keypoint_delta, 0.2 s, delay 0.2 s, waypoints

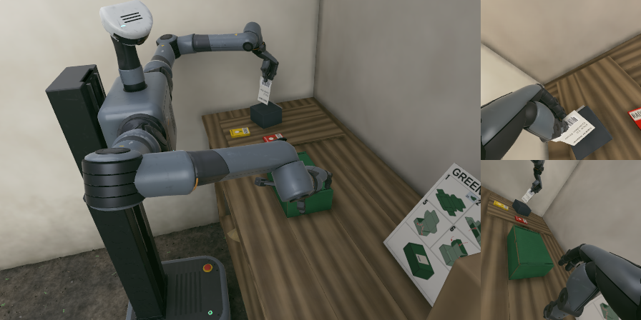R 149 600 676, 14 96 23, 50 -27 82, 78, tips 17 -1 123, 28 94 125, 6 94 125, -17 94 121. L 88 565 1442, -18 98 -10, -85 -20 -49, 0, tips 17 -40 123, 24 -52 124, 6 -51 125, -13 -47 121. Base. Camera 1613, -4 57 82, 100 6 0

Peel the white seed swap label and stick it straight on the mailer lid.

R500500500501499503499502494t500500500i500500500m500500500r500500500 L502501499498499501498499501t501489496i499506498m500505497r500500500 B488501445
